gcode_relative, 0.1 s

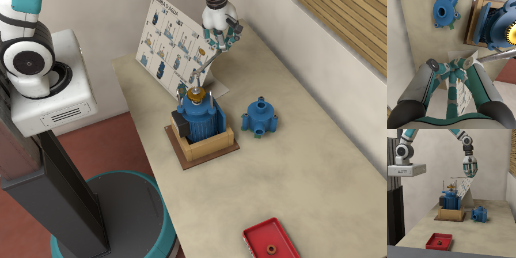R 586 -4 301, 13 1 -99, -68 73 -9, 8, tips 0 -10 144, 13 -9 145, 8 12 145, -4 11 144, -11 -2 144. Base. Camera 230 -786 973, 17 60 -78, 93 -37 -8

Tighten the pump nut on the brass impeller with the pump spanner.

G91 G1 X-2.1 Y-3.8 Z-7.1 A-0.7 B-1.4 C0.0 S5.3
